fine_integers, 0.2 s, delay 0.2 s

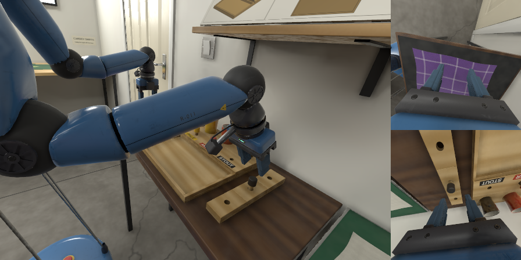R 558 -305 96, 45 0 -89, 0 100 0, 44. L 540 333 66, 0 0 -100, 100 0 0, 56. Base. Camera 196 -521 359, 55 72 -43, 81 -58 8
55795,-30466,9559,8,26705,65,4417,54012,33280,6596,-22182,-22200,44,5600,0,0,0

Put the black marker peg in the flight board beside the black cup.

55614,-31282,8646,19,26728,4,4417,54024,33304,6574,-22180,-22198,46,5600,9,-16,-1
